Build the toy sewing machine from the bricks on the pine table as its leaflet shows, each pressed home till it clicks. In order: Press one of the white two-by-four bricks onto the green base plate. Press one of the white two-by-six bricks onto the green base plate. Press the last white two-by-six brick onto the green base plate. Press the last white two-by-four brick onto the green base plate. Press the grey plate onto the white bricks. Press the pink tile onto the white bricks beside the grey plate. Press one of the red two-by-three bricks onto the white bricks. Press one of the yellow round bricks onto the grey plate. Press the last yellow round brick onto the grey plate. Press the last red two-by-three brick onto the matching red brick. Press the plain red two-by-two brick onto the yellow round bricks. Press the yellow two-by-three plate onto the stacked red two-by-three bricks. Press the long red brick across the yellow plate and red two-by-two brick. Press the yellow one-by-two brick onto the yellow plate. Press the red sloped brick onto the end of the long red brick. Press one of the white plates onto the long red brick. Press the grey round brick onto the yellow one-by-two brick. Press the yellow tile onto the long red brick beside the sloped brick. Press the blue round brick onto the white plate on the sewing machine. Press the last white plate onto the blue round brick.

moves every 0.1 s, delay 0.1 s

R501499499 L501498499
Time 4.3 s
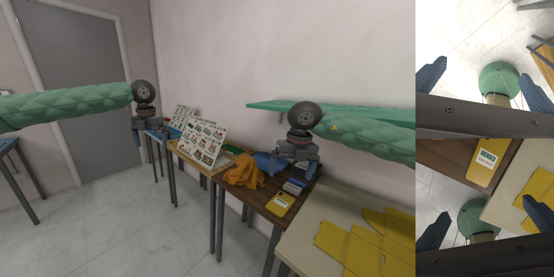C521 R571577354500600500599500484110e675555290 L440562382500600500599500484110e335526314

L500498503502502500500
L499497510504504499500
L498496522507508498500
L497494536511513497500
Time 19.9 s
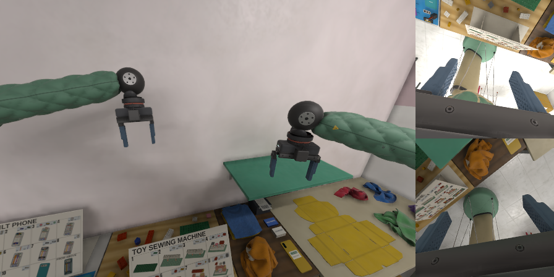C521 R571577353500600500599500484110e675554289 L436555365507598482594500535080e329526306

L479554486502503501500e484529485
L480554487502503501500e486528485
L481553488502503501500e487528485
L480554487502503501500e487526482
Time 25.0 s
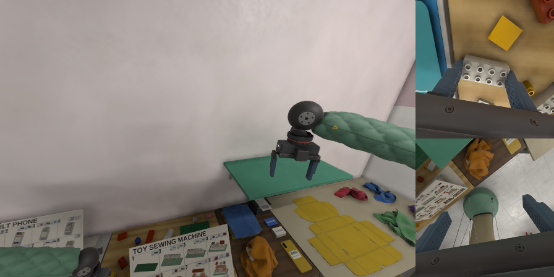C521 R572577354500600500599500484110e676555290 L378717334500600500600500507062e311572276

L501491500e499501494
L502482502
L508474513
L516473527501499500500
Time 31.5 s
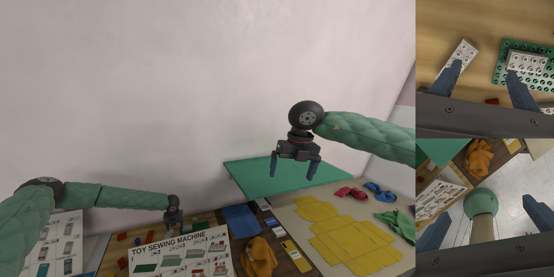C521 R571577353500600500599500484110e675554289 L445707398499600506599500515060e355587340

L446499478505506501500e465493467
L445498477505505501500e464492463
L446498477505505501500e466491462
L446498478505505500500
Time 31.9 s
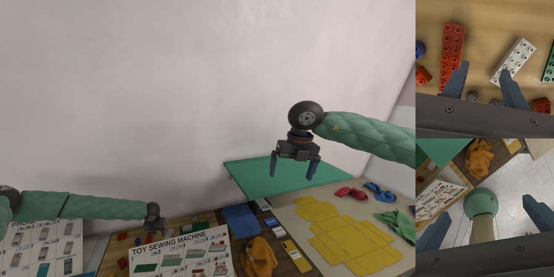C521 R571577353500600500599500484110e675554289 L422707389499599514600500507047e337583324

L447498478505506500500
L448498475506506500500
L454498468506506500500
L463499459506507500500
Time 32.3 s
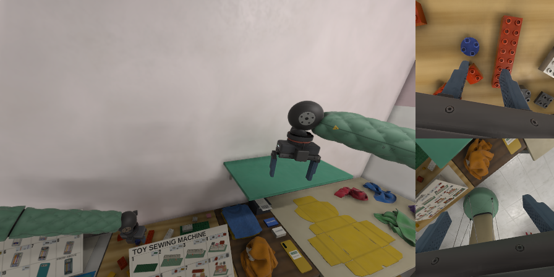C521 R571577353500600500599500484110e675555289 L399707379501597522600500498047e323579303

L481498451507507500500
L500498446507506500500
L514498445506506500500
L521498445505506499500
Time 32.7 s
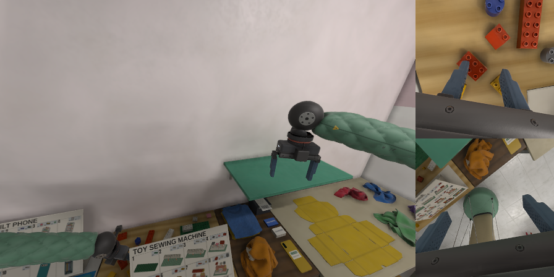C521 R572577354500600500599500484110e676555290 L394707358504595532599500488047e313576283

L524498445505505499500
L524499445505505499500
L522501450504505499500
L520503456504505499500e500503503
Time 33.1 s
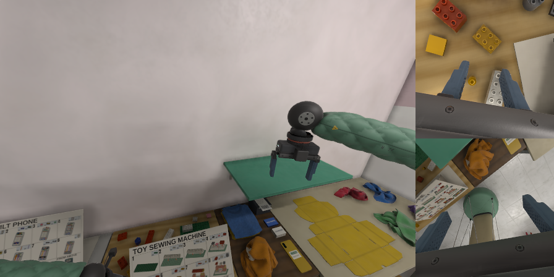C521 R572577354500600500599500484110e675555290 L403706335508592538598500480047e311575275

L514508470503503499500
L507511485
L503508493500501500500
hold
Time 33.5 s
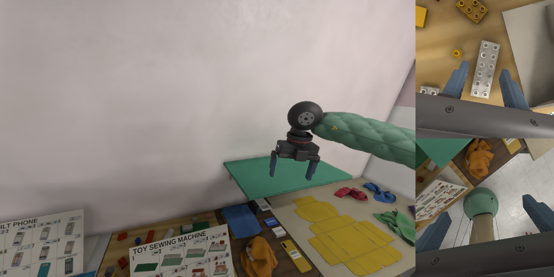C521 R572577354500600500599500484110e675555290 L408710325510591541597500476047e311577276

hold
hold
hold
hold
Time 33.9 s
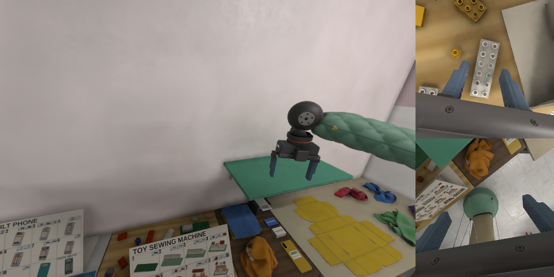C521 R572577354500600500599500484110e675555290 L408710324510591541597500475047e311578276

L501499499
L502499499
hold
hold
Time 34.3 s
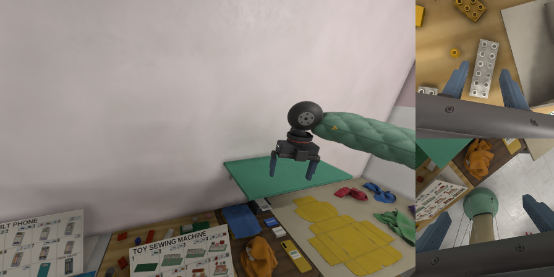C521 R572577354500600500599500484110e675555290 L409711324510591541597500475047e311578277

hold
L500502499
L501505499
L501509499
L500512500
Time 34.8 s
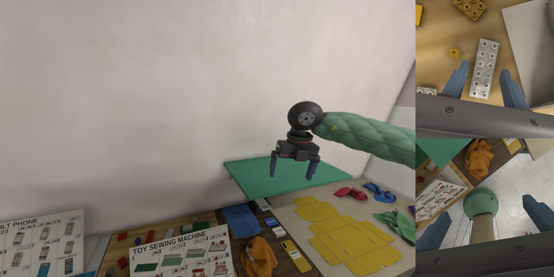C521 R572577354500600500599500484110e675555290 L409712324510591541597500476047e312579278

L500511500
L501507499
hold
L501500498
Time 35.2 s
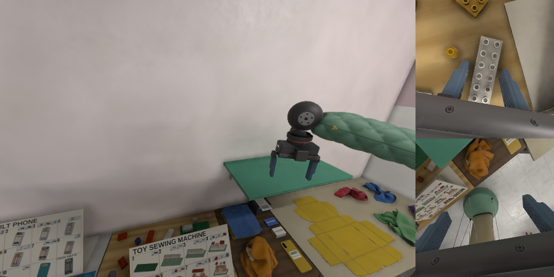C521 R571577354500600500599500484110e675555290 L409717324510591541597500475047e313581281

L501499498500500500470
hold
hold
hold
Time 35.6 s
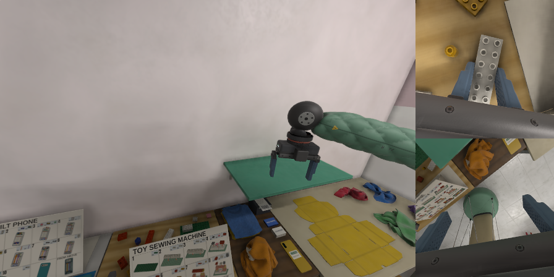C521 R572577354500600500599500484110e675555290 L409717324510591541597500475030e313581281

hold
hold
L500490500
L499482504500501500500
L496478518500504500500
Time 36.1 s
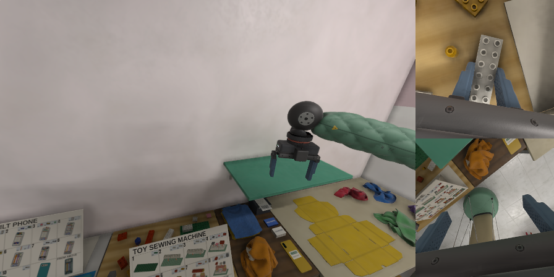C521 R572577354500600500599500484110e675555290 L409716324510591541597500475030e313581280

L493478534501508500500
L488484548500511500500
L487492555500513500500
L489495558500514500500
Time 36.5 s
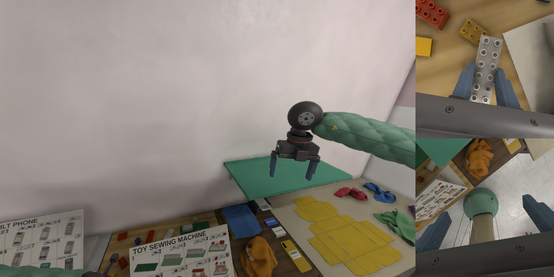C521 R572577354500600500599500484110e675555291 L405708338515591539594500465030e311575276

L493496557501514500500
L505496557501516500500e513504536
L520496553501516501500e519504549
L536495546500516501500
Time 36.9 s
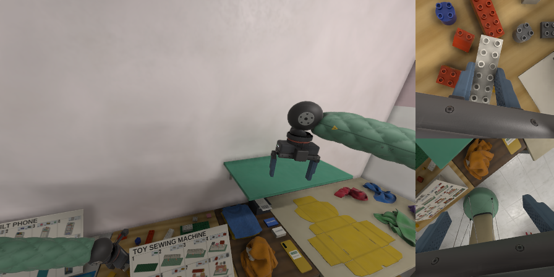C521 R572577354500600500599500484110e676555290 L403707363524591535584499446030e314576284

L546496534500515500500
L553496528500514500500
L555496525500514500500
L555496524500513500500e537503555
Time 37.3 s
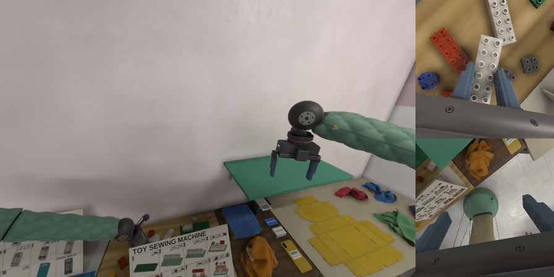C521 R572577354500600500599500484110e675555289 L421706380531591529569500428030e324577305

L555497524501513500500e541502555
L556496524501513500500e544502553
L555497523500513500500e547502551
L556496525500514500500e550500550
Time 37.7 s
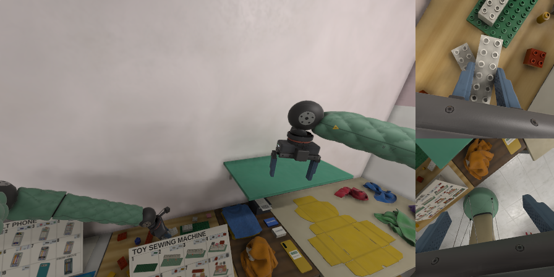C521 R571577353500600500599500484110e675554289 L444705391536591523553500416030e339578326

L555496524500513500500e551501546
L555497523500513500500e551504541
L554497523501513500500e551507537
L545500520501511500500e546511530
